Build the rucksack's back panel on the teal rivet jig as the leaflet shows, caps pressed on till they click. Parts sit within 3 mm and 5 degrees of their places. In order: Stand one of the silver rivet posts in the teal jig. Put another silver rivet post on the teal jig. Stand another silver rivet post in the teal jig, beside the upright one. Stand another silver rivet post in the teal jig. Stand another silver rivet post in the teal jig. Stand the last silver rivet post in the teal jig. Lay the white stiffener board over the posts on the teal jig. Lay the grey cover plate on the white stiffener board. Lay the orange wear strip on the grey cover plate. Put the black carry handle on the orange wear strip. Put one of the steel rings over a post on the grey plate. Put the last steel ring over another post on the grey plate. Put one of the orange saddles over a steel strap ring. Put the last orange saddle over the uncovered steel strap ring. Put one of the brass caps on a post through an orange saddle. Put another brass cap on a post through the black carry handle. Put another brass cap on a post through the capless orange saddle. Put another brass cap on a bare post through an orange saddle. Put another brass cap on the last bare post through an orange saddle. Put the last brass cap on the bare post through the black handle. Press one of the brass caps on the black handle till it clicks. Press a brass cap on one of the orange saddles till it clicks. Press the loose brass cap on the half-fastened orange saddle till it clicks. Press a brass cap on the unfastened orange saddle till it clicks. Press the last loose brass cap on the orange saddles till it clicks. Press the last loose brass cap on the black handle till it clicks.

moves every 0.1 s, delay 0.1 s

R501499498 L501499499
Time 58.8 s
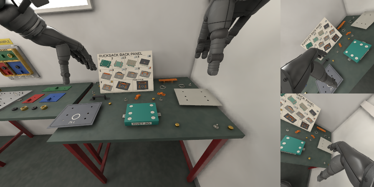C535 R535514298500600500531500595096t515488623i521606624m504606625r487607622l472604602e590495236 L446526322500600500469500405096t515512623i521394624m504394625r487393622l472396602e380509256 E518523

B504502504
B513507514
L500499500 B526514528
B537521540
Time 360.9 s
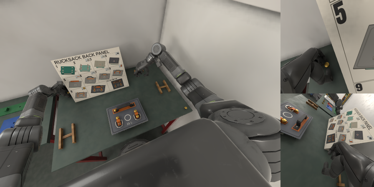C556 R502623372500600500401500486015t517526606i517568608m506543574r490540566l478539560e568592317 L357651353522597514554500416017t517475606i517431608m506456574r490460566l479461560e395588258 E477555

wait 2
Lt501495500i501505500
hold
Li500505500
Lt500498500i500505500
Li501505500
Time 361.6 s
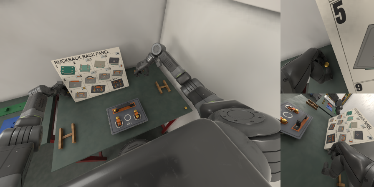C556 R502623372500600500401500486015t517526606i517568608m506543574r490540566l478539560e568592317 L357651353522597514554500416009t518471606i518437608m507456574r490460566l479461560e395588258 E477555

Lt500498500i501505500
Lt500497500i500502500
Lt500499500i500501499m500500499
Lt500498499i500503498m500500497r500500498l501500498
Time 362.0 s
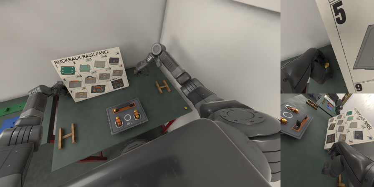C556 R502623372500600500401500486015t517526606i517568608m506543574r490540566l478539560e568592318 L357651353522597514554500416007t518469607i518439608m507456574r490460566l479461560e395588258 E477555

Lr500500497l501500497
Lt500497499i501504499m500500497r500500497
Lt500499499m500500497r500500497l500500497
Lm500500497r500499498l500499498
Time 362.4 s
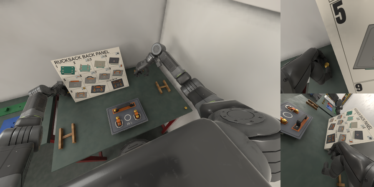C556 R502623372500600500401500486015t517526606i517568608m506543574r490540566l478539560e568592318 L357651353522597514554500416006t518469606i518440608m507456570r490460562l479461556e395588258 E477555

hold
Lr500499499
L501498499
L501495499
L501490497
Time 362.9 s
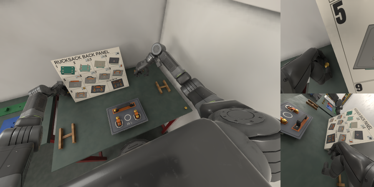C556 R502623372500600500401500486015t517526606i517568608m506543574r490540566l478539560e568592317 L357651353522597514554500416006t518469606i519440608m507456568r490459561l479460555e395588258 E477555

L502482490501500500500
L504476480502501500500e481512463
L509474467504503500500e477515448
L514474458505504500500
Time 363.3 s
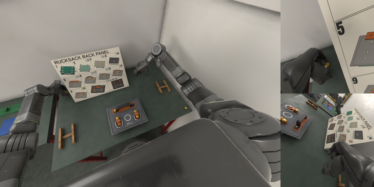C556 R502623372500600499401500486015t517526606i517568608m506543574r490540566l478539560e568592317 L358645350521596515554501416006t518469606i519440608m507456568r490459561l479460555e391591250 E477555

L520477453506506501500
L526481452506509501500
L534485453506512501500t500498499i500504498m500500499l500500499
L540488457505514501500r500499499
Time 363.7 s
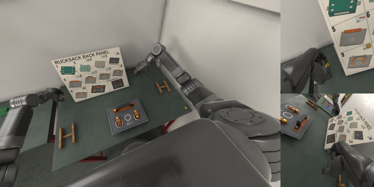C555 R502623372500600500401500486015t517526606i517568608m506543574r490540566l478539560e568592318 L367636331521595521545510411006t518469606i519440608m507456568r490459561l479460555e382597219 E477555

L546492464503516501500m500500498
R501499499 L551495471501518502500l500499499
L554498478500520503500
L556499483499521503500
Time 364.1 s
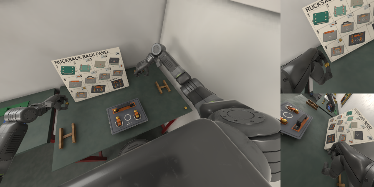C555 R502623372500600500401500486015t517526606i517568608m506543574r490540566l478539560e568592318 L385633317523595520523514404005t518468606i518440608m507456566r490458560l478459554e380595206 E477555

L557500486498521503500
L558500487498521503500
L558499487497523503500
L559498487497524503500
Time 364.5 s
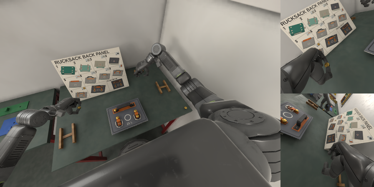C555 R502623372500600500401500486015t517526606i517568608m506543574r490540566l478539560e568592318 L408633311523597511494512401005t518468606i518440608m507456566r490458560l478459554e381596206 E477555

L557496485497525503500
L556495482497526502500
L554493478496527501500
L553492475495527500500r500500499
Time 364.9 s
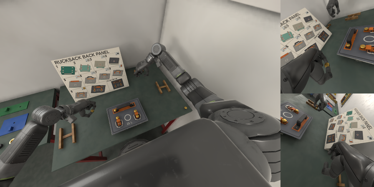C555 R502623372500600500401500486015t517526606i517568608m506543574r490540566l478539560e568592318 L431632304520598498459507409005t518468606i518440608m507456566r490458560l478459554e382598213 E477555

L552493475495526499500
L552495475495524499500
L553499477495520499500t499499499
L551503481496514499500
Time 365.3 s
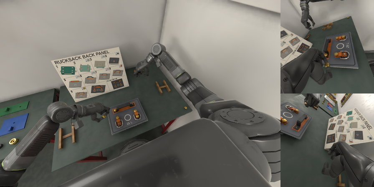C555 R502623372500600500401500486015t517526606i517568608m506543574r490540566l478539560e568592318 L452630294518597485430502428005t518468606i518440608m507456566r490458559l478459553e386601222 E477555

L542506487498508499500m500500501r500500501l501501501
L530506492499504500500
L517504496
hold
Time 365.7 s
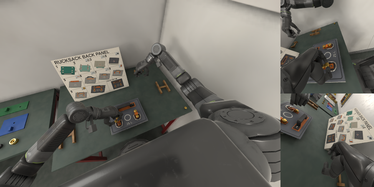C555 R502623372500600500401500486015t517526606i517568608m506543574r490540566l478539560e567592318 L467633289516597480423500436005t518468606i518440608m507456567r490458560l479460554e392606227 E477555

hold
hold
hold
hold
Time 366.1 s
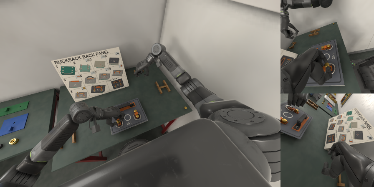C555 R502623372500600500401500486015t517526606i517568608m506543574r490540566l478539560e567592318 L467633289516597480423500436005t518468606i518440608m507456567r490458560l479460554e392606227 E477555

hold
hold
hold
L499500499
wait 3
L500504498501500499500
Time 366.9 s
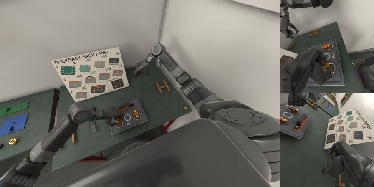C555 R502623372500600500401500486015t517526606i517568608m506543574r490540566l478539560e567592318 L467633289516597480423500436005t518468606i518440608m507456567r490458560l479460554e392606227 E477555

L499508498502500498500
L499511498
L499510498
L500509498
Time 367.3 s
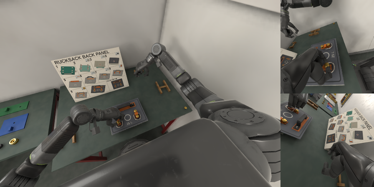C555 R502623372500600500401500486015t517526606i517568608m506543574r490540566l478539560e568592318 L467637289518597482423502436005t518468606i518440608m507456567r490458560l479460554e392607224 E477555

L500507499
L500505500501500500500
L500503499
hold
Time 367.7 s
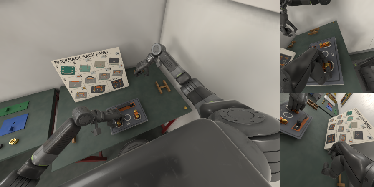C555 R502623372500600500401500486015t517526606i517568608m506543574r490540566l478539560e567592318 L467640289518597482423502436005t518468606i518440608m507456567r490458560l479460554e392607223 E477555

L500500499
hold
hold
hold
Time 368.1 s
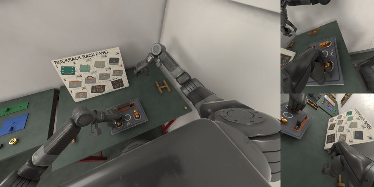C555 R502623372500600500401500486015t517526606i517568608m506543574r490540566l478539560e567592318 L467640289518597482423502436005t518468606i518440608m507456567r490458560l479460554e392607223 E477555

R496492500502501501500t500499500i500501500 Lt500499500i500502499
R493488503506503503500 L499498499t500500501i500501500
R497493507512508505500i500501500 Lt500501500i500499500
R505504510518512507500 L500497499t500502500i500498500
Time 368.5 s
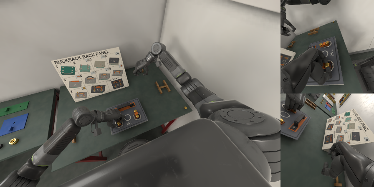C555 R500620374497600508400498491016t517525606i517569608m506543574r490540566l478539560e569593317 L467640289518597482423503436007t518469607i518439609m507456567r490458560l479460554e392607223 E477555

R514514512521516508500 Lt500503500i500498499
R520520511521520508500 L501496499t500504500i500497499
R524525509519523506500e526527458 L500495499t499504499i499494499m500500503r500500502l500500502
R525525505515525504500e518526458 L499491500t499502499i499495500m500500505
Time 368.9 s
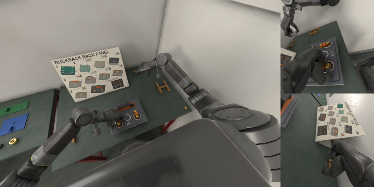C555 R507628380494593536402487515016t517525606i517569608m506543574r490540566l478539560e580603303 L467639289518597482423503436013t518473607i518435608m507456568r490458560l479460555e392607224 E477555

R524523500509527503500e509524461 L495484504501500501500m500500505
R523518495503528502500e502522465 L490475511502500502500m500500504r500500502l500500502
R522513489496527503500 L483468521503500503500
R521509485491526504500 L478464530504500504500r500500502l500500502
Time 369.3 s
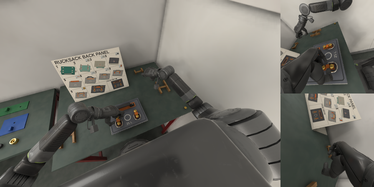C555 R517636379505591541415482549016t517525606i517569608m506543574r490540566l478539560e582612289 L464630294515598485423502436015t517474606i517432608m507457574r490458563l478460557e390604229 E477555

R521504482488524505500 L474463535505500505500
R521502479487523506500 L473465536505500505500r500501501l500500501
R521500476486522508500 L473467536505500505500r500501501
R523498473486521510500 L473468537505500506500
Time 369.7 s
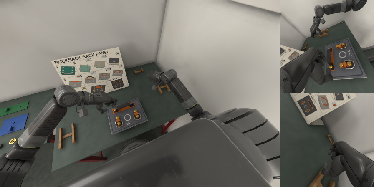C555 R526637370506597523437486577016t517525606i517569608m506543574r490540566l478539560e581616280 L453616308509599491423501436015t517474606i517432608m507457574r490459565l478460559e387596240 E477555

R527497469487521511500 L473470536506500506500r500501501l501501501
R532497465487521511500e506507467 L474474534506500505500r500501501
R536497461488519510500e509505462 L480484527505500504500
R538497460491516507500 L486495518503500503500
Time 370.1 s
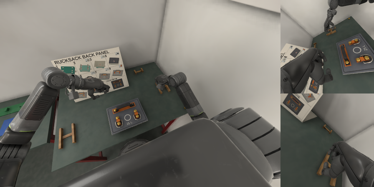C555 R538636356495600505463493593016t517525606i517569608m506543574r490540566l478539560e584619267 L443606323502600499423501436015t517474606i517432608m507457574r490460566l479461560e387589248 E477555

R540498460494512502500 L493501508
R542499461497508499500
R543500463499504495500
R543501464500502491500
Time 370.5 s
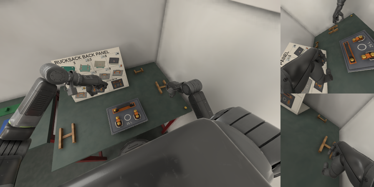C555 R555636340495600501476498597016t517525606i517569608m506543574r490540566l478539560e591616249 L441607325501600500423500436015t517474606i517432608m507457574r490460566l479461560e387588249 E477555

R544503466501500488500
R543505467502498486500
R542508469503496485500e509479453
R538511472504495485500
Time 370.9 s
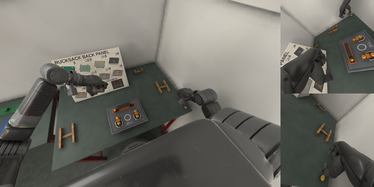C555 R573638327513599504474500597016t517525606i517569608m506543574r490540566l478539560e597608230 L441607325500600500423500436015t517474606i517432608m507457574r490460566l479461560e387588249 E477555

R529513479503496488500
R518513487502497492500 L499499500
R507509495
R501504499
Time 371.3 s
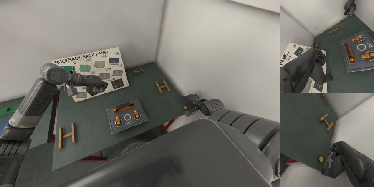C555 R582643321524597508470500595016t517525606i517569608m506543574r490540566l478539560e597603220 L441606325500600500423500436015t517474606i517432608m507457574r490460566l479461560e387588250 E477555

R499500501500500499500
hold
R499499500
hold
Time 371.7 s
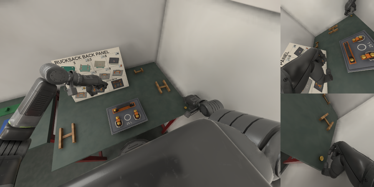C555 R582643321525596508470500595016t517525606i517569608m506543574r490540566l478539560e597603220 L441607325500600500423500436015t517474606i517432608m507457574r490460566l479461560e387588250 E477555

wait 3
R499500502 L499500502
hold
L499500501
hold
hold
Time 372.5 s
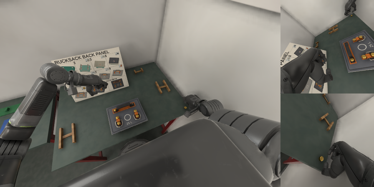C555 R582644322525596508470500595016t517525606i517569608m506543574r490540566l478539560e597603220 L441607325500600500423500436015t517474606i517432608m507457574r490460566l479461560e387588250 E477555

R497505499
R495511499
R496515499
R498513500
R499510499
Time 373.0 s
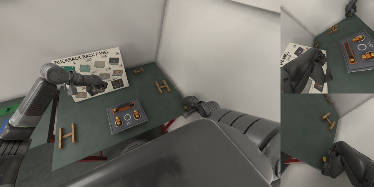C555 R581648321525597508470500595016t517525606i517569608m506543574r490540566l478539560e595605219 L441607325500600500423500436015t517474606i517432608m507457574r490460566l479461560e387588250 E477555

R499506500
hold
hold
hold
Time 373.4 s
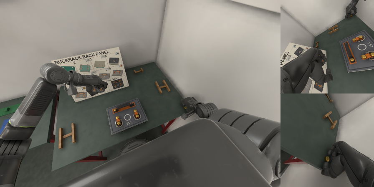C555 R581650321525596508470500595016t517525606i517569607m506543574r490540566l478539560e594605219 L441607325500600500423500436015t517474606i517432608m507457574r490460566l479461560e387588250 E477555

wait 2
Rt501505500i501495500
hold
R500500500
Rt500502500i500496501
R500500500i500496501
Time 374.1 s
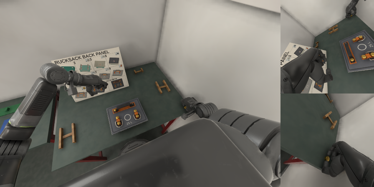C555 R581650321525597508470500595009t518530607i518564607m506543574r490540566l478539560e594605219 L441607325500600500423500436015t517474606i517432608m507457574r490460566l479461560e387588250 E477555

Rt500502500i500496501
Rt500503500i500495500
Rt500500499i500499499
Rt500502498i500497498m500500498r500500498l501500498
Rm500500497r500500497
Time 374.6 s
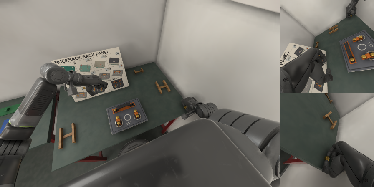C555 R581650321525596508470500595007t517531607i518561608m506543574r490540566l478539560e594605219 L441607325500600500423500436015t517474606i517432608m507457574r490460566l479461560e387588250 E477555

Rm500500497l501500497
Rt500501500i500498500m500500497r500500497
Rm500500497l500500498
Rr500501498l500501498
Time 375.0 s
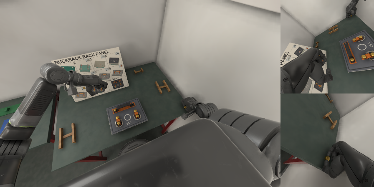C555 R581650321525596508470500595005t518532606i518561607m506543570r490540562l479540557e594605219 L441607325500600500423500436015t517474606i517432608m507457574r490460566l479461560e387588250 E477555

hold
hold
R499496500
R498492501i500497499m500501499r500500499
R489487506499502501500t500502499i501496499l500500499
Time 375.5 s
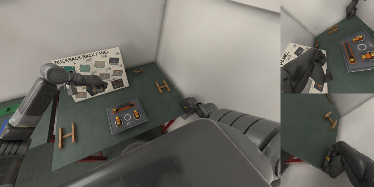C555 R581650321525597508470500595006t518532606i518561608m506543568r490541561l479541555e594605219 L441607325500600500423500436015t517474606i517432608m507457574r490460566l479461560e387588250 E477555

R478483513497504502500
R466480519495505503500
R458478524494506504500l501500500
R453479525494506506500m500500501
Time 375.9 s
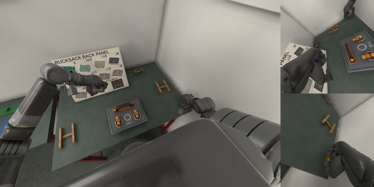C555 R572643326522598502475503597006t518532606i518561608m506544567r490541560l478541554e591613233 L441607325500600500423500436015t517474606i517432608m507457574r490460566l479461560e387588250 E477555

R451480524494505509500
R450484518494500513500
R449487512495494515500
R447492503497489516500
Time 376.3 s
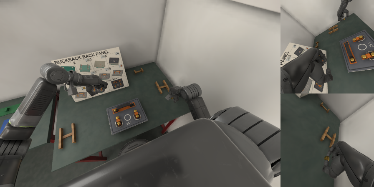C555 R552636334508599494477508597006t518532606i518561608m506544568r490541560l479541554e583620252 L441607325500600500423500436015t517474606i517432608m507457574r490460566l479461560e387588249 E477555

R446495494499487514500
R444495488501488509500e477509502
R444494485504492502500
R444493485505497495500
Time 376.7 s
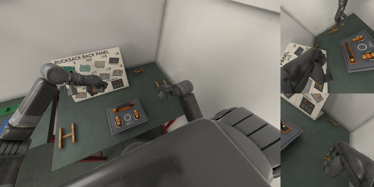C555 R532635333494600492462505592006t518532606i518561608m506544568r490541560l479541554e577623255 L441607325500600500423500436015t517474606i517432608m507457574r490460566l479461560e387588249 E477555

R444492485506500491500
R442491486507503489500e465507524
R442493486507505487500e467503534
R445496488507506486500e462500536
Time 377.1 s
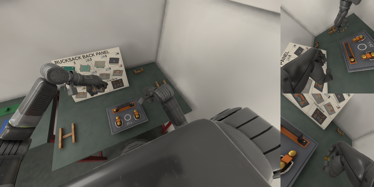C555 R507631327507600501462501593006t518532606i518561608m506544568r490541560l479541554e561627264 L441607325501600500423500436015t517474606i517432608m507457574r490460566l479461560e387588250 E477555

R448498489506505487500e454498526
R460502492504504491500i500496498m500500499e461499513
R473504495502502495500
R488504497501501498500r500501499
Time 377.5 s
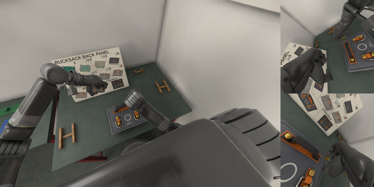C555 R489631323523597508469500595006t518532606i518560608m506544568r490541560l479541554e546626271 L441607325501600500423500436015t517474606i517432608m507457574r490460566l479461560e388588249 E477555

Rt500501499
Rr500501500
R501499500r500500501
Rm500500501
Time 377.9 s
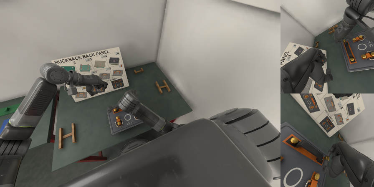C555 R487632323524597508469500595006t518532606i518560608m506544567r490542560l479541554e545626271 L441607325501600500423500436015t517474606i517432608m507457574r490460566l479461560e387588249 E477555

hold
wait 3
R502499499
R503499499
hold
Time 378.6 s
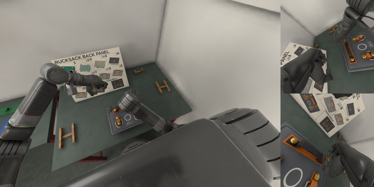C555 R487632323524597508469500595005t518532606i518560608m506544568r490542560l479541554e545626271 L441607325501600500423500436015t517474606i517432608m507457574r490460566l479461560e387588249 E477555

hold
hold
R502505500501500500500
R503510500502500500500
R503512499
